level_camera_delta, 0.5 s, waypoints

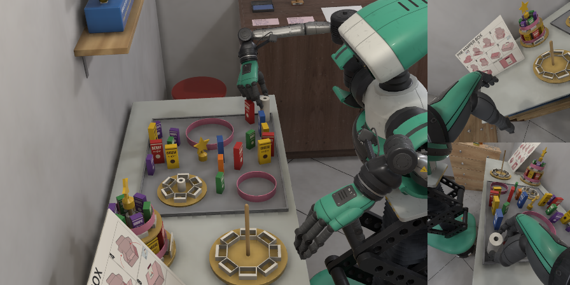R 113 927 1575, 39 91 -16, -38 0 -93, 26, tips 15 18 124, 15 75 125, 6 43 75, -10 40 66, -21 39 59. L 178 749 740, 0 100 0, 99 0 14, 96, tips 15 12 123, 21 -106 124, 4 -106 125, -13 -107 122, -28 -104 102. Base. Camera 1009, -3 57 82, 100 6 0

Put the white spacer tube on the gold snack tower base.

R500500500500500500488t503507500i504491498m500500500r500500500l500500500 L500500500 B500500500
